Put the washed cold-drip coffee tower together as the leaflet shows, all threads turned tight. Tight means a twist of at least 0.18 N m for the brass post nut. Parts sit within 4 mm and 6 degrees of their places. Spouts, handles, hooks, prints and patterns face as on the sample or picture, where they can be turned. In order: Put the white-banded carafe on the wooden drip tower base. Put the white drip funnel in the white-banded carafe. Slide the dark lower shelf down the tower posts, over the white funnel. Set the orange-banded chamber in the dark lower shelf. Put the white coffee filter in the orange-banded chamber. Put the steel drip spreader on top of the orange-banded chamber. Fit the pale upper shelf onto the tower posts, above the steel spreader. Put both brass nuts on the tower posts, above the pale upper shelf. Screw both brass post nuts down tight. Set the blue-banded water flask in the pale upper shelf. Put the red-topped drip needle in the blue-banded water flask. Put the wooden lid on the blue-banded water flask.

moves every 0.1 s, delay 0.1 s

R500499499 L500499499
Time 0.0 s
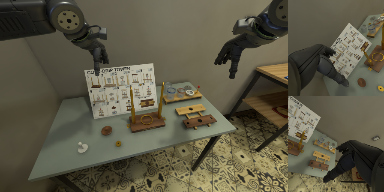C539 R566543337500600500507500600081t513490603i518589604m503590605r489590602l476588586e607506251 L462549352500600500493500400081t513510603i518411604m503410605r489410602l476412586e403511279 E504539

R500497499 L500497499
R500492499e499493501 L500492499e501493501
R500485499e500485501 L500484499e500485501
R499476498e500477501 L500476498e500477501
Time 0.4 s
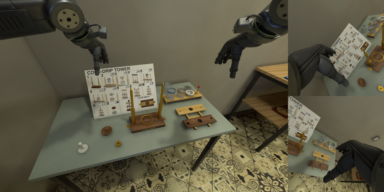C539 R566543337500600500507500600081t513490603i518589604m503590605r489590602l476588586e607506251 L462548352500600500493500400081t513510603i518411604m503410605r489410602l476412586e403511278 E504539

R499470498e499473501 L500470498e501473501
R500467498e498472501 L499468498e501472500
R500469499e498473501 L499469499e501473501
R500472499e499474501 L500472499e501474501
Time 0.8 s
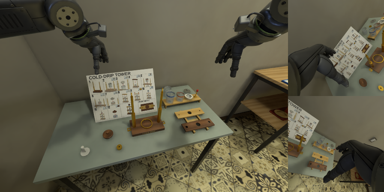C539 R566542337500600500507500600081t513490603i518589604m503590605r489590602l476588586e607506251 L462547352500600500493500400081t513510603i518411604m503410605r489410602l476412586e403511278 E504539

R500474499e499474501 L500474499e501475501
R500475499e499475501 L500475499e501475501
R500476499e500475501 L500476499e500476501
R499475499e500475502 L500475499e500475501
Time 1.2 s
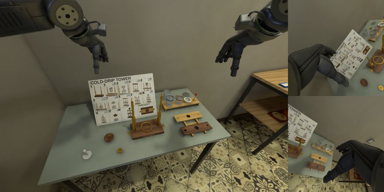C539 R566541337500600500507500600081t513490603i518589604m503590605r489590602l476588586e607506251 L462547352500600500493500400081t513510603i518411604m503410605r489410602l476412586e403511278 E504539

R499474499e500474502 L500474499e500474501
R500474499e500474501 L500474498e500474501
R500478498e501475501 L500478498e500475501
R500486498e501482501 L500486498e500482501
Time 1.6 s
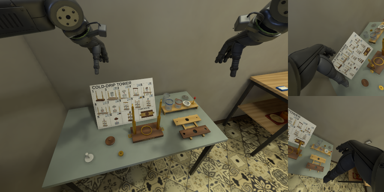C539 R566543337500600500507500600081t513490603i518589604m503590605r489590602l476588586e607507251 L462548352500600500493500400081t513510603i518411604m503410605r489410602l476412586e403512278 E504539

hold
hold
hold
hold
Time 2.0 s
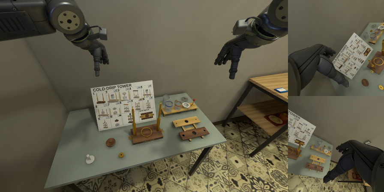C539 R566544337500600500507500600081t513490603i518589604m503590605r489590602l476588586e607506251 L462549352500600500493500400081t513510603i518411604m503410605r489410602l476412586e403511278 E504539

L499498499
hold
hold
B504495505
B510487514
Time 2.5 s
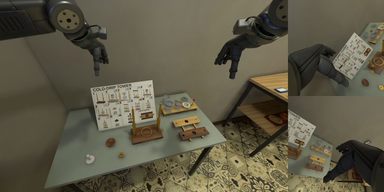C539 R566543337500600500507500600081t513490603i518589604m503590605r489590602l476588586e608506252 L462548352500600500493500400081t513510603i518411604m503410605r489410602l476412586e403511279 E504539

R502500501 B517478524
B523470532
B530463540
B535458547
